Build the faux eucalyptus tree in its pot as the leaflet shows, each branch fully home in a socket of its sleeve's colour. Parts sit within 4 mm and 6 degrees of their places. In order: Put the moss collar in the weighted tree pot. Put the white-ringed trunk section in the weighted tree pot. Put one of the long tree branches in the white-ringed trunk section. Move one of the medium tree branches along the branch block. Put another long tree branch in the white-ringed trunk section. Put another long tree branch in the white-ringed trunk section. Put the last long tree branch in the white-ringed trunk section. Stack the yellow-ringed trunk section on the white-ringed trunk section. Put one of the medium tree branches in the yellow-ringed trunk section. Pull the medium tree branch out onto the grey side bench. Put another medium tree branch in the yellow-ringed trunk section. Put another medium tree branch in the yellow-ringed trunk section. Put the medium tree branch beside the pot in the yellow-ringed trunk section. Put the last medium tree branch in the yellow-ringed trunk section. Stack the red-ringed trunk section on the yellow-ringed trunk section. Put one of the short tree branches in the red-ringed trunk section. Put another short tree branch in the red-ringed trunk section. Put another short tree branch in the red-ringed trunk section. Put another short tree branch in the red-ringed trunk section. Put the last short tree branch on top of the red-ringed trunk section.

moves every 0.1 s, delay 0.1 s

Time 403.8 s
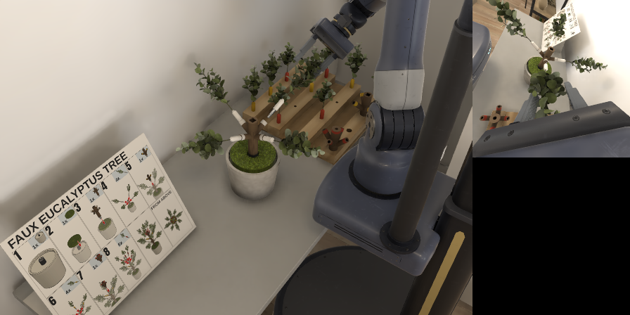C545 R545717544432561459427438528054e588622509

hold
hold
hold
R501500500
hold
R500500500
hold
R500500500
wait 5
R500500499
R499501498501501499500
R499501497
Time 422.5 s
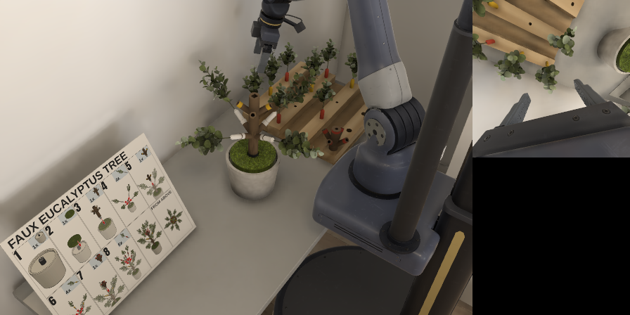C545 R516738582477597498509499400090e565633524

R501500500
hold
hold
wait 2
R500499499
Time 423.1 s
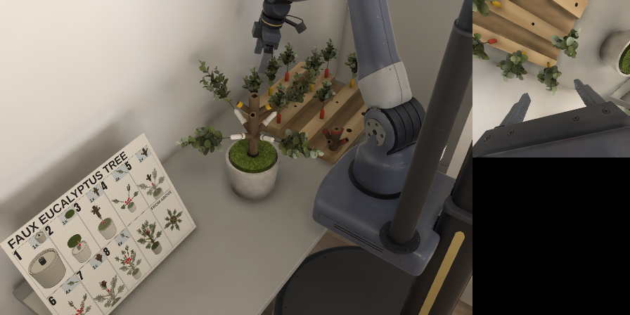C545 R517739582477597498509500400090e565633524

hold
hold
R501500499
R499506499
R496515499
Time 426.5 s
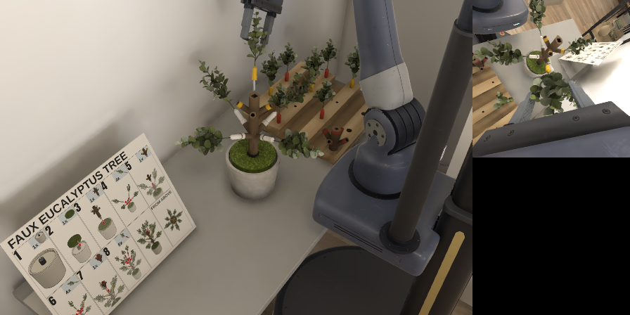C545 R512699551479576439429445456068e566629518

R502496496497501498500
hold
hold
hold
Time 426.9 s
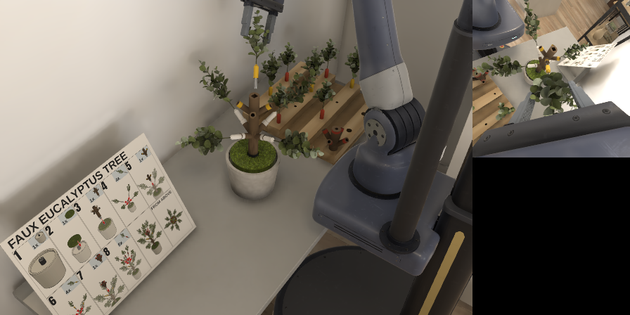C545 R512697549480574436427445460068e566630518

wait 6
R502500499500501501500
R504501498500503502500
R504502498500503502500
R503501497500502502500
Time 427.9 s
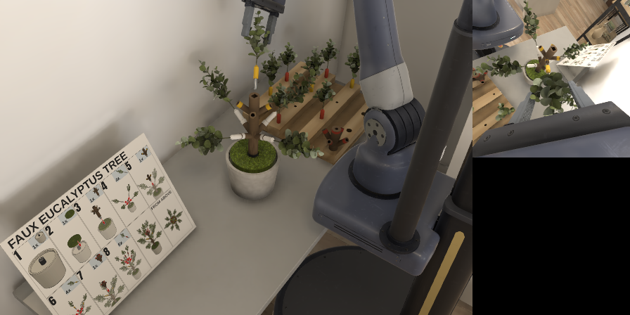C545 R513698549477574436427444462068e568629517

R503501497
R502501497
R500503497
R500503497
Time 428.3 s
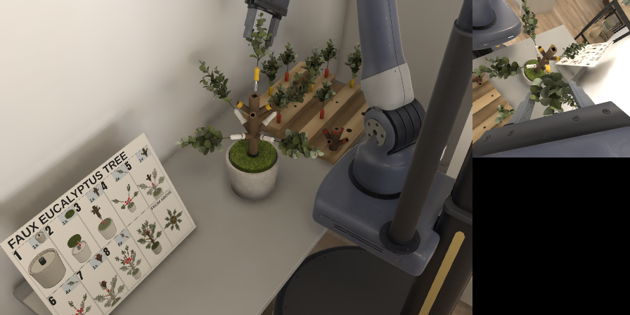C545 R513699547475573437427443462068e568628516

R500502497
R500502497
R500502496
R501503496
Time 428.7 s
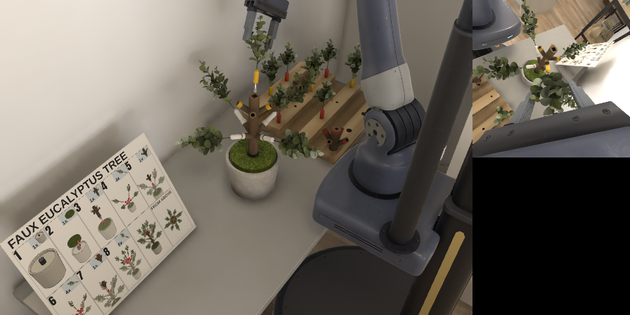C545 R513700546475573437427443462068e568628516

R501503495
R500503495
R500503495
R500503495
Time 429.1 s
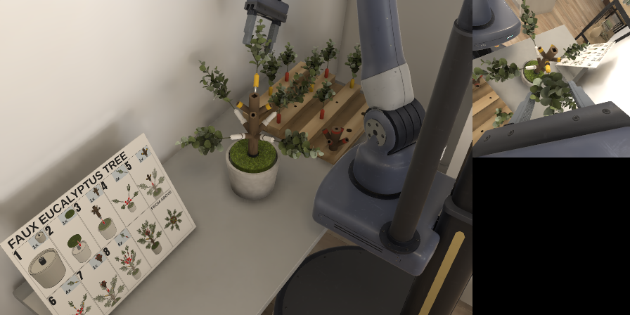C545 R513702544475573437427443462068e568627515

R500503495
R500503496
R501503496
R501502496
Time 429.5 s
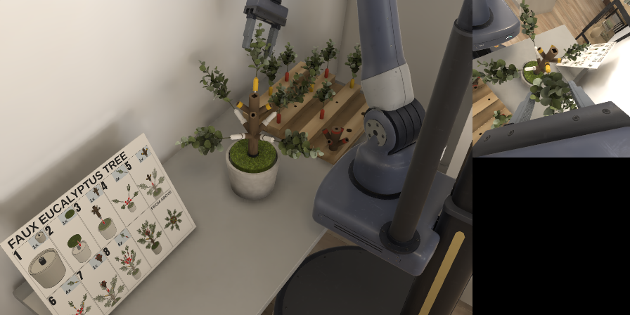C545 R513703543475573437427443462068e568627514

R500502497
R500502497
R501502497
R501502497
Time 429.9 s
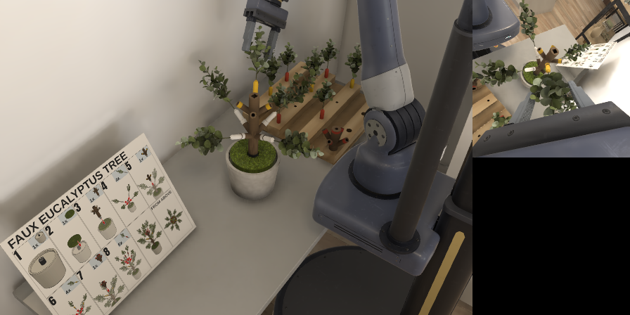C545 R513704541475573436427443463068e569627514

R501499500
hold
hold
R500500499
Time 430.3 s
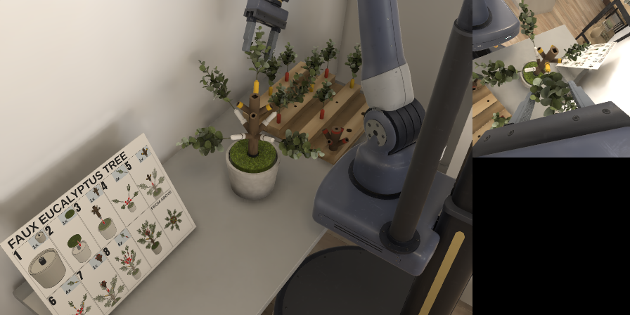C545 R513704541475573437427443462068e569627514

hold
hold
hold
R501500500500500500524
hold
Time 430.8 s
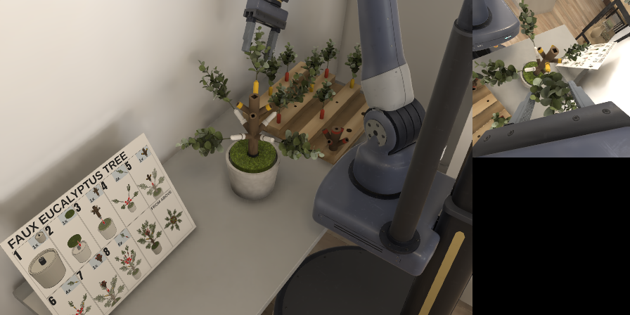C545 R513704541475573437427443462071e568627514

hold
hold
hold
hold
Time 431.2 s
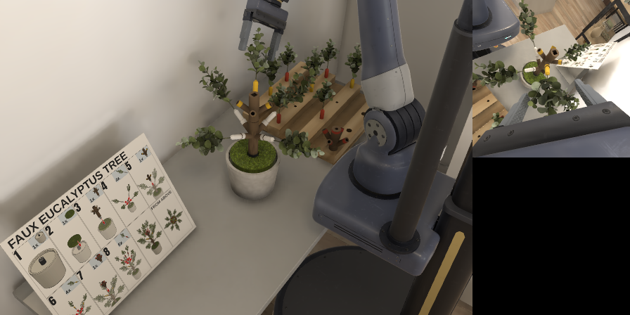C545 R513704541475573437427443462092e568627514

R501499500
R503494504
R505488509
R507479518
R509472522501501499500
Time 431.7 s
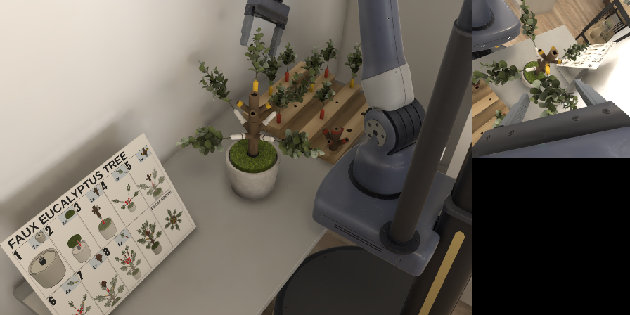C545 R514699545475573437427443462092e569627515

R506468512504505492500
R501471496507510483500
R495493478513516476500
R492516467519521473500
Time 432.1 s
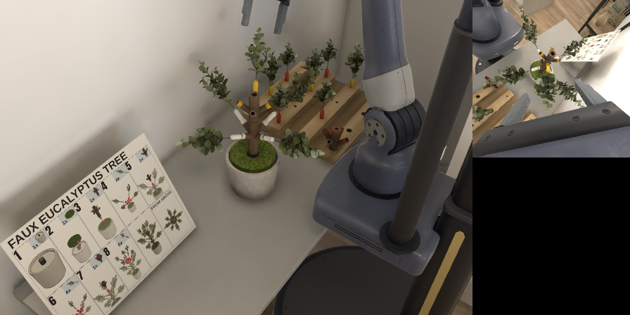C545 R515690545485584448411465469092e571624508

R494525463525524475500
R497525467528524481500
R499524474526520489500
R499525481522516496460
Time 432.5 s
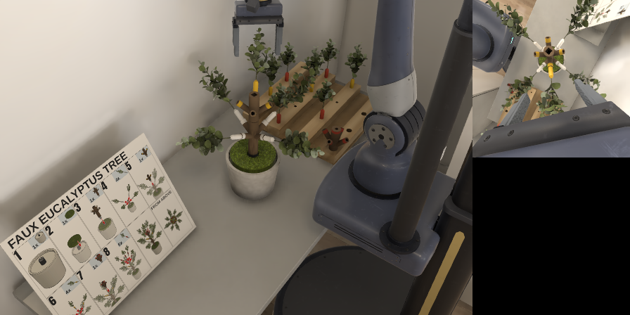C545 R513701531501599487400500496092e576619490

R500522488515510500460
R500519492509505501460
R500512497504502501460
R500505499501501500460
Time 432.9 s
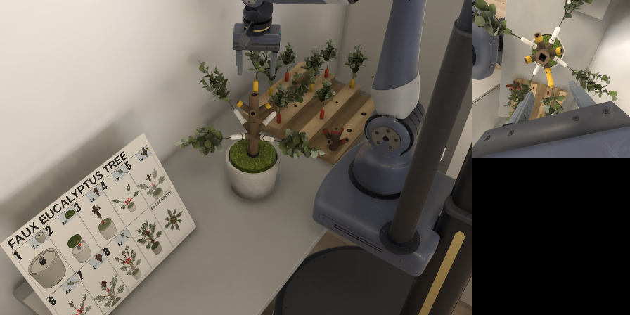C545 R512709527500600502400500506066e579618486

R501501500500501500468
hold
hold
hold
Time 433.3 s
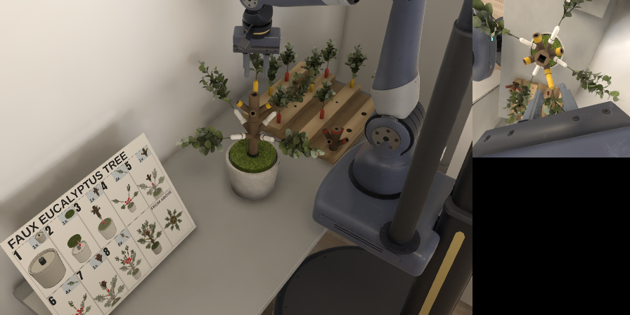C545 R512710527500600503400500507030e579618486

hold
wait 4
R501504500501500500500
R501508499503500501500
R500513498503501501500
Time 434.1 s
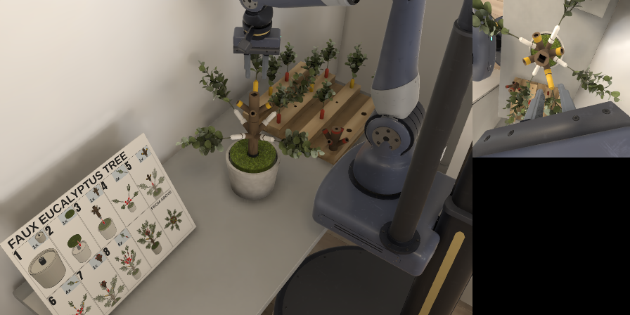C545 R512712527500600505400499507030e579618486

R501517498503501501500
R501518500
R501514500
R500509501
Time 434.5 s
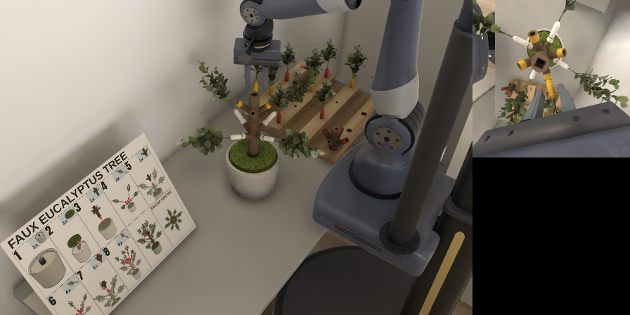C545 R512719527499600507400498508030e577618486

R500504501500500500470
hold
hold
hold
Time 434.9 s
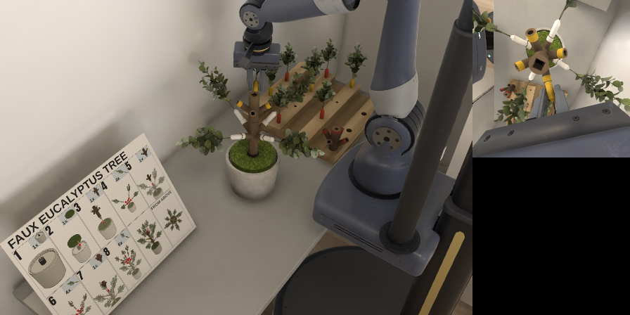C545 R512720527499600507400498508013e576619487

hold
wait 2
R501498503
R501495507
R502490514
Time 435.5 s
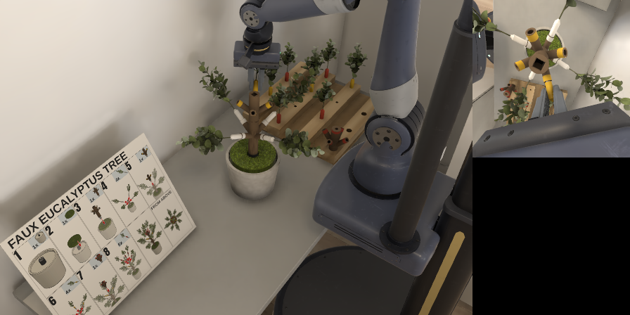C545 R512719528499600507400498508011e576619487

R505486518500502500500
R516482518500511500500
R529480515500522499500
R541480508499532498500
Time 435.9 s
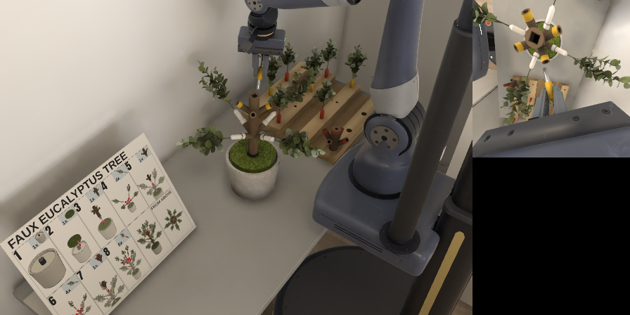C545 R517713535500600507402498519011e578618487

R546481501499539498500
R538487490500541497500
R527495480500542497500
R513503471500543496500
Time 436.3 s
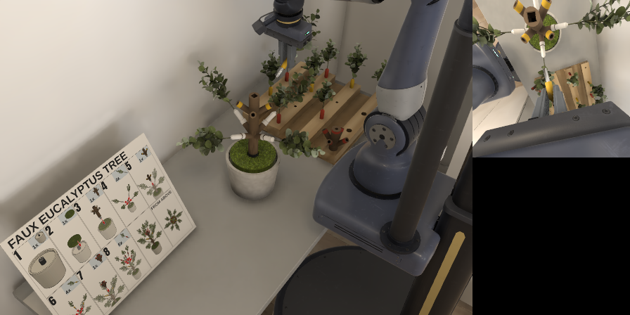C545 R535706532506600504434501576011e591617479

R503508465501541496500
R497512463502537496500
R496512465503532497500
R497510474502524498500
